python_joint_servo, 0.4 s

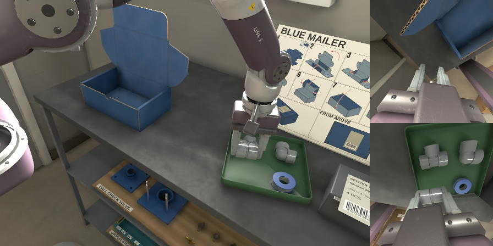R joints 29 61 -5 86 0 38 -55, 486 -427 77, 0 0 -100, 44 -90 0, 49. L joints 3 40 -1 101 -1 40 -50, 490 215 170, 0 1 -100, -73 -68 0, 34. Torso joints 795. Base. Camera 27 -558 505, 65 45 -62, 59 -80 4
right.servo_j([0.507, 1.065, -0.084, 1.495, -0.006, 0.660, -0.956])
right.gripper.move(0.049)
left.servo_j([0.060, 0.700, -0.016, 1.764, -0.016, 0.695, -0.865])
left.gripper.move(0.034)
torso.move(0.795)
base.move(0.000, 0.000, 0.000)

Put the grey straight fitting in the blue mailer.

right.servo_j([0.317, 0.904, -0.035, 1.676, -0.005, 0.604, -0.604])
right.gripper.move(0.043)
